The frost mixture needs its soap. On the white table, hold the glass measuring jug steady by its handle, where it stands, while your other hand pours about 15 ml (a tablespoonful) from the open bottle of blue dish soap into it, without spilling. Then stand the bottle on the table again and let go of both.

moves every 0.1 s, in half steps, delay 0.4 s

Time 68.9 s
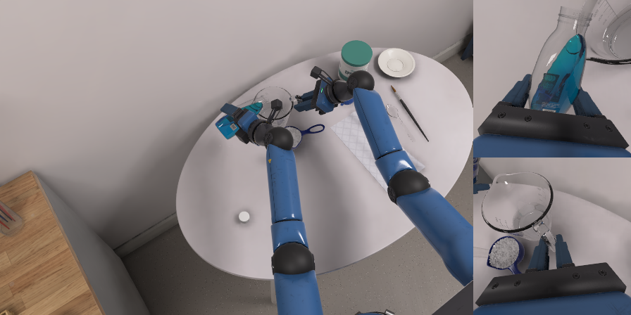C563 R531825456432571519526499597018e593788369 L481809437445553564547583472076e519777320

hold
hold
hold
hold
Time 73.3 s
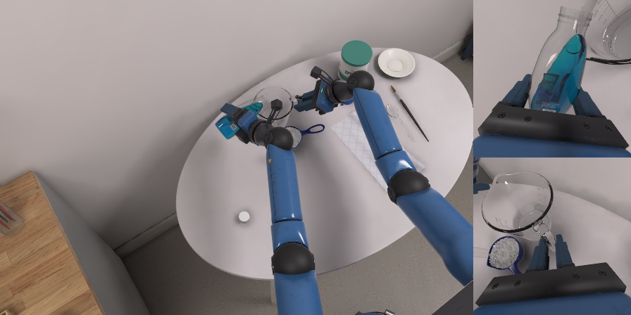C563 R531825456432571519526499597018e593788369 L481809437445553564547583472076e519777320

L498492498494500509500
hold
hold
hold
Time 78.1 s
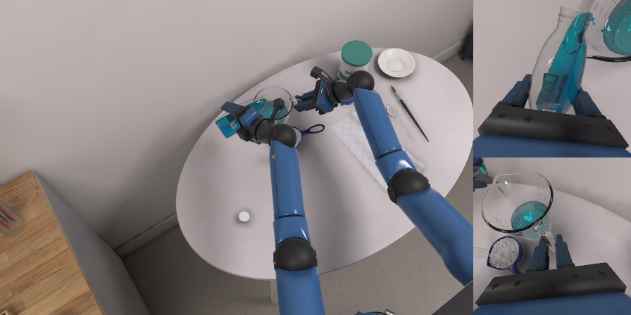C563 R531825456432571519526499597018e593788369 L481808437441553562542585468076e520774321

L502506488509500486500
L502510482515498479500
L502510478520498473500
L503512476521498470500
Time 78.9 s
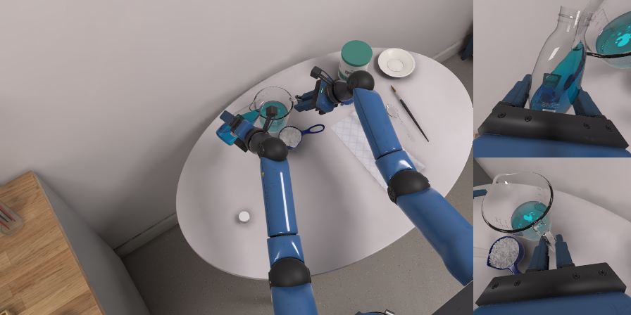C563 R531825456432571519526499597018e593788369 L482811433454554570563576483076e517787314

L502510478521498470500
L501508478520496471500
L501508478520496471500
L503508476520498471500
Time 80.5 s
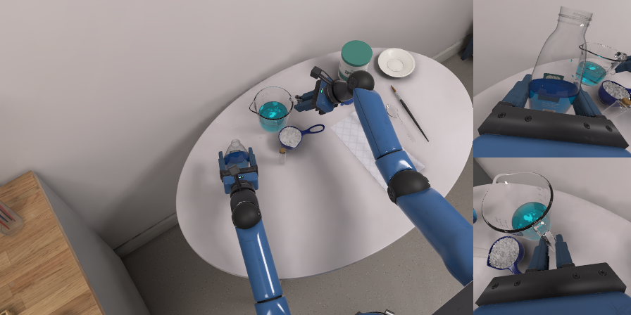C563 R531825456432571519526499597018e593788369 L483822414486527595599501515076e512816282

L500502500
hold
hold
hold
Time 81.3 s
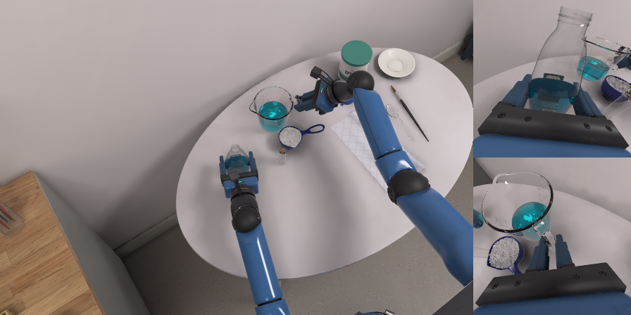C563 R531825456432571519526499597018e593788369 L483827414486526595599500515076e513817281

R500500498500500500532 L500500500500500500518
hold
hold
R500498500
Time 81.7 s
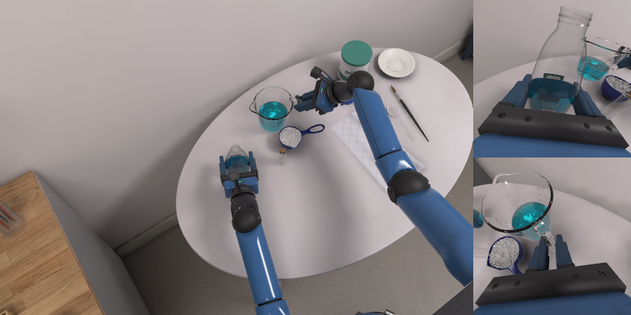C563 R531825456432571519526499597018e593788369 L483827414486526595599500515076e513817281

L500500500
hold
R502496498 L501498496
R509490498 L502496488
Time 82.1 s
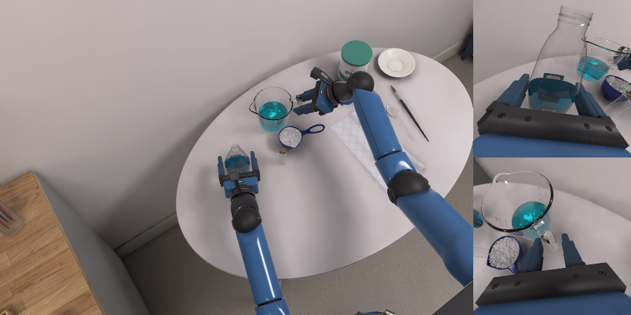C563 R531825456432571519526499597045e593789368 L483827414486526595599500514093e513817281

R518480493 L503492476
R531466490 L504486460
R539454488 L507482448
R546444487 L508474440
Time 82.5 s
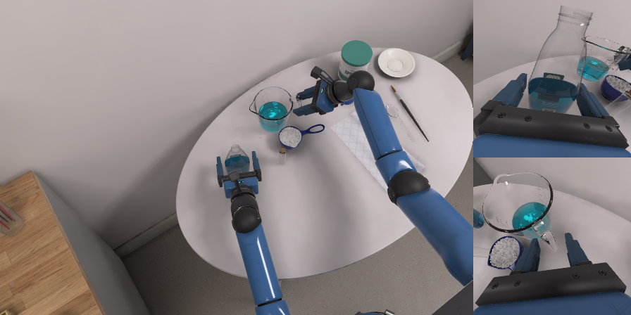C563 R531824456432571519526499597050e594788369 L483827413486526595599500514094e513817281

R546436487 L509464437
R543428489 L509456438
R537428489 L507452444
R530438492 L507456455
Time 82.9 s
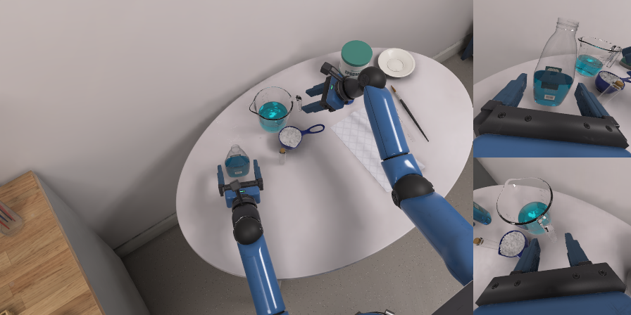C563 R538816454432571519526499597050e597792367 L485824404486526595599500514094e514821273

R522452494 L505464466
R511474496 L502480482
hold
hold
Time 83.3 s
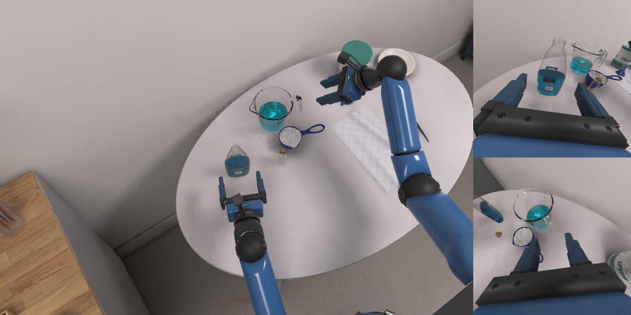C563 R547801452432571519526499597050e601792368 L487815391486526595599500515094e517825263

hold
hold
R500498500
hold
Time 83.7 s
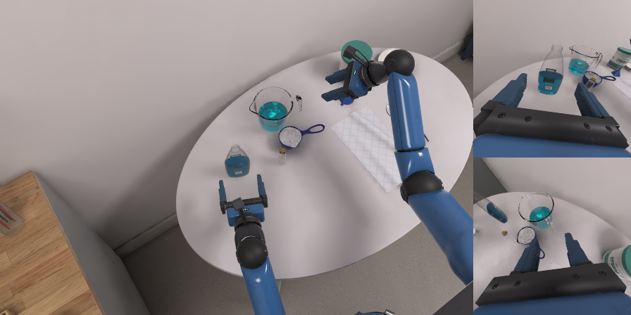C563 R549797451432571519526499597050e602790369 L487811387486526595599500515094e517825260

hold
hold
hold
hold
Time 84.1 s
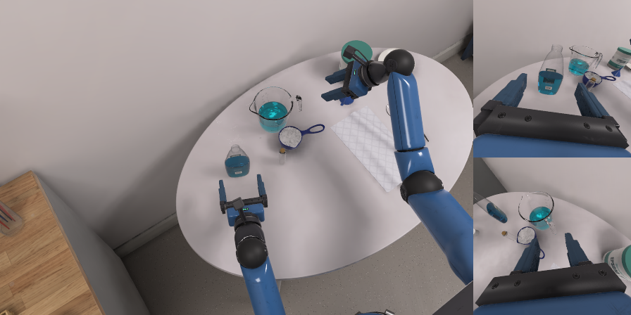C563 R549796451432571519526499597050e602790369 L487811387486526595599500514094e517825261

hold
hold
hold
hold
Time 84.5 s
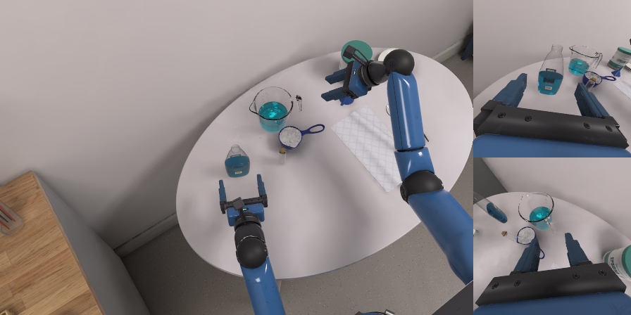C563 R549797451432571519526499597050e602790369 L487811387486526595599500514094e517825261

hold
hold
hold
hold
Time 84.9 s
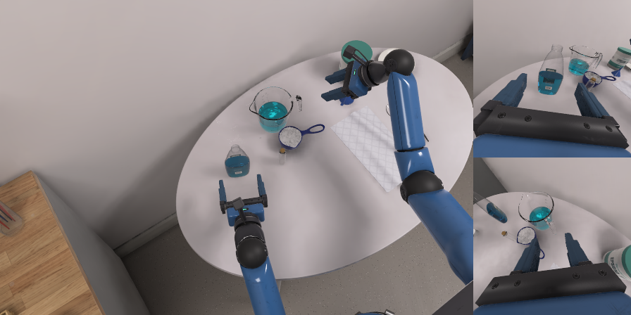C563 R549797451432571519526499597050e602790369 L487811387486526595599500514094e517825261

done
